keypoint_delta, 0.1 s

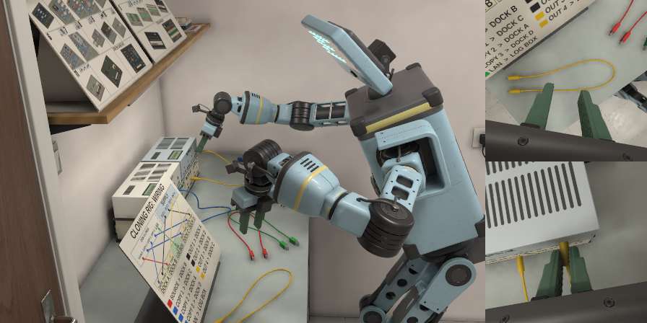R -203 773 2081, -48 88 7, 15 0 99, 10. L -12 676 1253, -17 96 24, 82 0 57, 33. Base. Camera 900, -2 37 93, 100 5 0

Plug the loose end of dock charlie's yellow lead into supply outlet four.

R502501501492498482498498517 L499500500500501500500501500 B500500500
